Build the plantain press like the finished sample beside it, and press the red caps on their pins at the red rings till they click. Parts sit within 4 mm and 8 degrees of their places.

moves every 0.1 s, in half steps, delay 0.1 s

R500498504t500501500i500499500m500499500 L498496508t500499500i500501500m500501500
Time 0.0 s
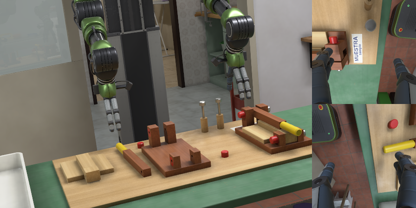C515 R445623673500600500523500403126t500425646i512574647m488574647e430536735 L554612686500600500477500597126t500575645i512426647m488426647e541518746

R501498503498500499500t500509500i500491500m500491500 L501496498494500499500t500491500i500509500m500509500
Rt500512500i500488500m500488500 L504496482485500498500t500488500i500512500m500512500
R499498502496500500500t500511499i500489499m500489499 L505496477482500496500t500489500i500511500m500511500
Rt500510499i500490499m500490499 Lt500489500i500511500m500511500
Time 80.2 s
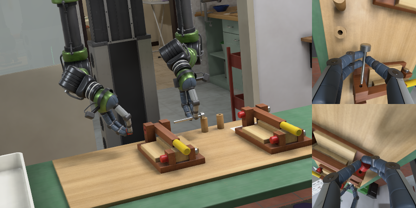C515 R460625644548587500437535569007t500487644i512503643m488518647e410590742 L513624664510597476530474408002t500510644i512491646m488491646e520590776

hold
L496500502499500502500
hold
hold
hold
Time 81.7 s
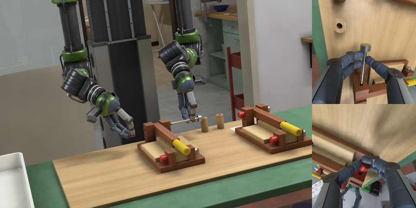C515 R461626645549587501438535570007t500487644i512503643m488518647e410590742 L512624664508597476531474408002t500510644i512491646m488491646e520590776

R514496508 L488500500
R515498507 L487500499
R515498507 L487498499
R513498506 L485498498
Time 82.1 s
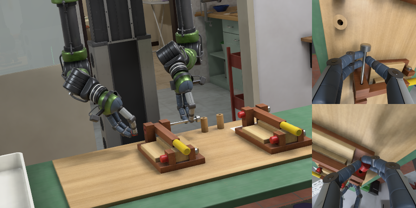C515 R463625646549587502437534570007t500487644i512503643m488518647e409590742 L510625663508597476531474409002t500510644i512491646m488491646e520590775

R512498507 L486498496
R510498506 L484498495
R510498506 L484498495
R510500506 L483498497
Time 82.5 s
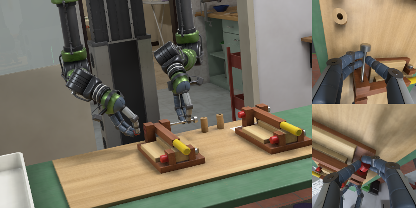C515 R465625647549587502437534570007t500487644i512503643m488518647e409590743 L508625662508597476531475409002t500510644i512491646m488491646e520590774

R510500506 L485498498
R510500506 L485498498
R510498506m500485494 L485498498
R509498505 L485498498
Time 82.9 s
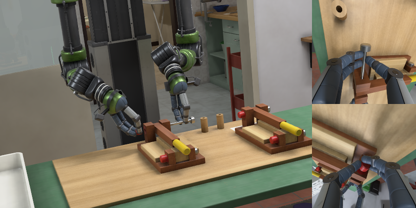C515 R467625647549587502437534570007t500487644i512503643m488518646e409590743 L505625662508597476531475408002t500510644i512491646m488491646e520590772

R509498505 L485498498
L485498498t500490496i500510495m500511496
L483498497
L483498497
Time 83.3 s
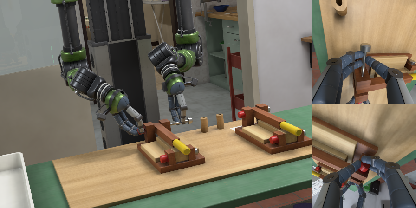C515 R468625648549587502437534570007t500487645i512503643m488518646e408590743 L503624661509597476531475408002t500511645i512491646m488491646e520591771

L483498497
L485498498
L485498498
L489498498
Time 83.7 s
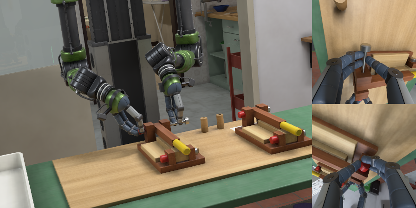C515 R468625648549587502437534570007t500487645i512503643m488518646e408590743 L500624660508597476531475408002t500511645i512491646m488491646e519591769

hold
hold
hold
R500498500 Lt500491497i500509497m500509496
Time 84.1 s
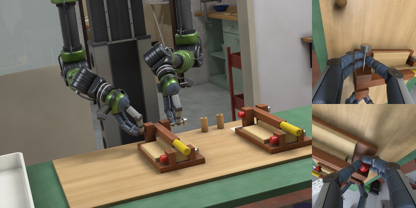C515 R468625648549587502437534570007t500487645i512503643m488518646e408590743 L499624660508597476531475409002t500511645i512491646m488491646e519591769

R501498498498498499500 Lt500496498i500504498m500504498
L501488503t500501500i500499500m500499500
L507476504t500502500i500498500m500498500
R501500503 L526466504t500503500i500497500m500497500
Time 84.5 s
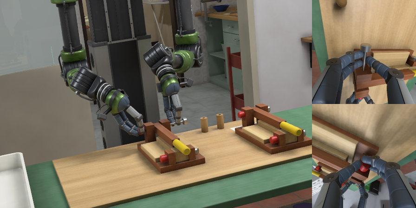C515 R468625647550587501437535569007t500487645i512503643m488518646e408590742 L500623660508597476531475408005t500512645i512490646m488490647e519591769

L548464506t500503500i500496500m500495500
L571474506t500503500i500496500
L580486507m500497500
L567512506
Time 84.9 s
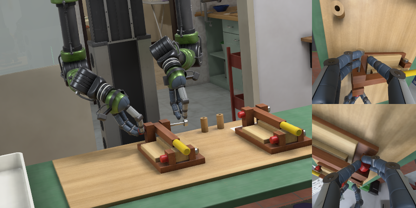C515 R468625648550587501437535569007t500487645i512503643m488518646e408590742 L508619660508597476531475408013t500516645i512486646m488485647e519591771

L545530506498500499500m500499500
L515532502t500501500i500499500
R499498502 L492522498
L474512493
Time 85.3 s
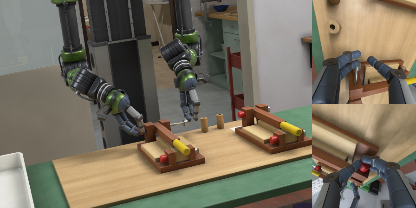C515 R468625648550587501437535569007t500487645i512503643m488518646e408590742 L513623660508597476531474409015t500516645i512485646m488485647e519590773

L466504491
L461500488
L461498488
L461498488
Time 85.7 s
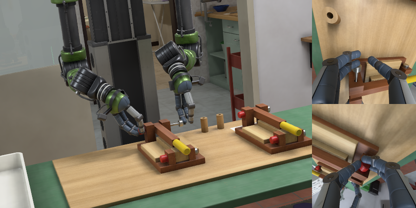C515 R468625647550587501437535569007t500487645i512503643m488518646e408590742 L508624658509597475531474409015t500517645i512485646m488485647e519591770

L461498490
L466498491
L474500493
L483500497
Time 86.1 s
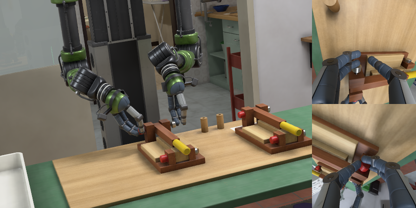C515 R468625647550587501437535569007t500487645i512503643m488518646e408590742 L502624657509597475531474409015t500517645i512485646m488485647e518591767

hold
hold
hold
L499498502
hold
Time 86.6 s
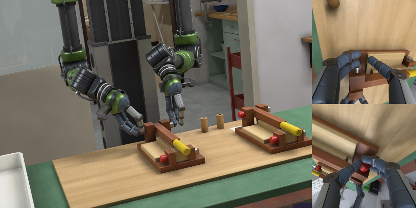C515 R468625648550587501437535569007t500487645i512503643m488518646e408590742 L501624656509597475531474409015t500517645i512485646m488485647e518591767

Rt500505498m500488495
Rt500502500m500496499
Rt500499500i500501500m500501500
Rt500498500i500502500m500502500
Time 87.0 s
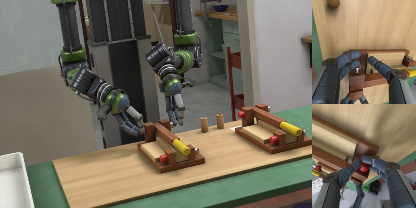C515 R468625647550587501437535569009t500485645i512504643m488519647e408590742 L501624656509597475531474409015t500517645i512485646m488485647e518591767

Rt500497500i500504501m500503500
Rt500496500i500505501m500504500
Rt500495500i500512502m500504500
Ri500512502m500501500
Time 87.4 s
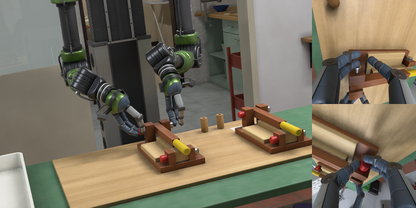C515 R468625647550587501437535569018t500481645i512510644m488523647e408590742 L501624656509597475531474409015t500517645i512485646m488485647e518591767

Rt500497500i500510502m500498500
Ri500506502
hold
hold
R497498501i500501500
